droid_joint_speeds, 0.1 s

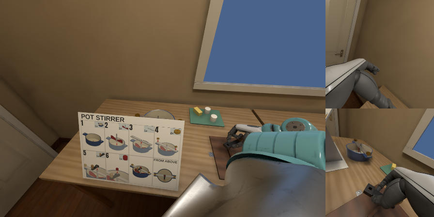R joints -41 12 78 123 85 -85 -16, 137 -494 92, 12 35 -93, 95 -32 0, 6, tips 16 31 124, 16 59 125, 7 45 63. L joints 80 37 -20 103 71 -83 80, 531 160 523, 18 -88 -45, -98 -18 -3, 96, tips 15 12 123, 21 -106 124, 4 -106 125. Torso joints 358. Base. Head -40 40. Camera 116 -55 554, 59 -49 -64, -64 -76 0

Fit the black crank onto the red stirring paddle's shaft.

[0.25, 0.62, -0.46, 0.11, -0.03, -0.04, 0.43, 1.00, 0.000, -0.041, 0.011, -0.005, 0.044, 0.017, 0.000, 0.000, 0.000, 0.00, 0.00, 0.00, 0.00, 0.00, 0.00, 0.00, 0.00, 0.000, 0.000, 0.000, 0.000, 0.000, 0.000, 0.000, 0.000, 0.000, 0.000, 0.000, 0.000, 0.00, 0.00, 0.00]
